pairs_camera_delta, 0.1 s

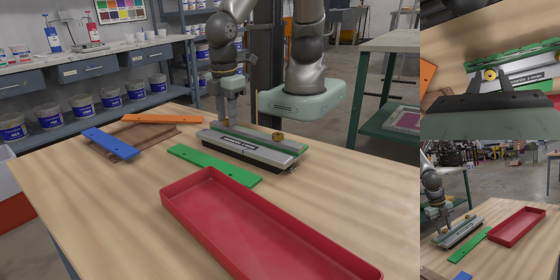R 46 -57 724, 9 89 44, 56 32 -76, 38. Base. Camera 341, -9 -89 -44

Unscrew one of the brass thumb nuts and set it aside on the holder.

rotation rx=+2.6 ry=+26.3 rz=+13.1 | base forward=+0 left=+0 turn_left=+0.0
